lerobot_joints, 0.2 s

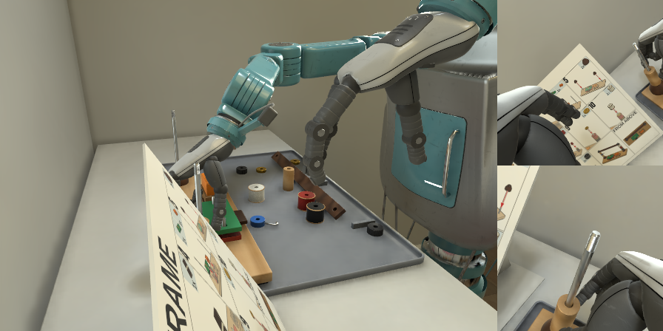R joints 100 0 -94 64 59 -52 83, 650 119 101, 0 41 -91, 100 0 0, 19, tips 15 23 124, 15 70 125, 7 43 71. L joints 130 70 -93 119 82 -82 50, 502 306 256, 0 0 -100, -100 0 0, 96, tips 15 12 123, 21 -106 124, 4 -106 125. Torso joints 211. Base. Camera 709 595 384, -26 -89 -37, -96 28 -1
{"right_j1.pos": 100.1, "right_j2.pos": -0.1, "right_j3.pos": -93.7, "right_j4.pos": 63.8, "right_j5.pos": 59.4, "right_j6.pos": -52.4, "right_j7.pos": 83.4, "right_grip.pos": 19, "right_thumb_x.pos": 14.7, "right_thumb_y.pos": 23.0, "right_thumb_z.pos": 124.5, "right_index_x.pos": 15.1, "right_index_y.pos": 70.2, "right_index_z.pos": 125.5, "right_middle_x.pos": 6.7, "right_middle_y.pos": 43.0, "right_middle_z.pos": 71.1, "left_j1.pos": 130.4, "left_j2.pos": 69.9, "left_j3.pos": -93.0, "left_j4.pos": 119.3, "left_j5.pos": 81.7, "left_j6.pos": -81.6, "left_j7.pos": 50.2, "left_grip.pos": 100, "left_thumb_x.pos": 15.2, "left_thumb_y.pos": 12.0, "left_thumb_z.pos": 123.1, "left_index_x.pos": 21.2, "left_index_y.pos": -105.7, "left_index_z.pos": 124.2, "left_middle_x.pos": 4.1, "left_middle_y.pos": -106.2, "left_middle_z.pos": 125.3, "t1.pos": 211.2, "forward.pos": 0.0, "left.pos": 0.0, "turn_left.pos": 0.0}

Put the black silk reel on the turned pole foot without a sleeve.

{"right_j1.pos": 101.9, "right_j2.pos": 8.1, "right_j3.pos": -92.8, "right_j4.pos": 74.9, "right_j5.pos": 59.4, "right_j6.pos": -55.4, "right_j7.pos": 84.5, "right_grip.pos": 19, "right_thumb_x.pos": 14.8, "right_thumb_y.pos": 22.6, "right_thumb_z.pos": 124.5, "right_index_x.pos": 15.1, "right_index_y.pos": 69.3, "right_index_z.pos": 125.4, "right_middle_x.pos": 6.6, "right_middle_y.pos": 43.0, "right_middle_z.pos": 73.1, "left_j1.pos": 130.4, "left_j2.pos": 69.9, "left_j3.pos": -93.0, "left_j4.pos": 119.4, "left_j5.pos": 81.7, "left_j6.pos": -81.6, "left_j7.pos": 50.2, "left_grip.pos": 100, "left_thumb_x.pos": 15.2, "left_thumb_y.pos": 12.0, "left_thumb_z.pos": 123.1, "left_index_x.pos": 21.2, "left_index_y.pos": -105.7, "left_index_z.pos": 124.2, "left_middle_x.pos": 4.1, "left_middle_y.pos": -106.2, "left_middle_z.pos": 125.3, "t1.pos": 211.2, "forward.pos": -0.1, "left.pos": 0.0, "turn_left.pos": 0.0}
